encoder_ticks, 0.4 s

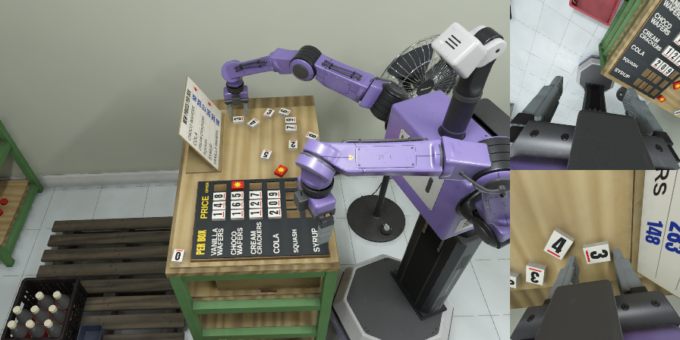R joints 116 47 -25 47 25 -72 -107, 431 -713 64, -1 1 -100, 95 -30 -1, 54. L joints 159 3 28 78 20 -102 58, 500 99 404, 0 0 -100, 0 -100 0, 94. Torso joints 787. Base. Camera 801 624 1262, -20 -63 -75, -93 35 -5
3368,2582,1766,2581,2336,1227,835,54,3861,2078,2365,2936,2276,887,2712,94,787,0,0,2048

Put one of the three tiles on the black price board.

3331,2598,1790,2544,2343,1222,830,54,3860,2077,2365,2935,2276,886,2713,94,787,0,0,2048
